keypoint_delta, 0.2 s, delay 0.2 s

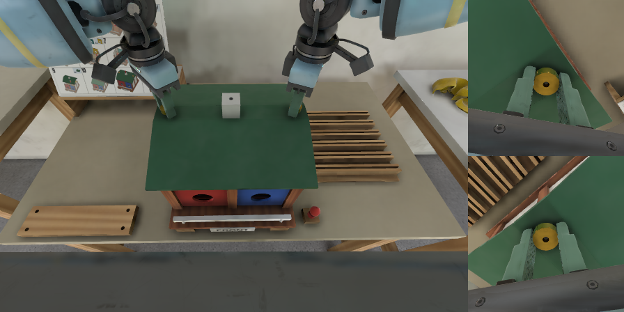R 143 312 353, 1 100 0, -42 0 -91, 25. L -156 314 349, 0 100 1, -67 -1 75, 25. Base. Head 0 56. Camera 1315, 0 83 56, 100 0 0

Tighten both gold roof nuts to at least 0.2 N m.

R501500500504500509496500491 L500500499494500506507500491 B500500500
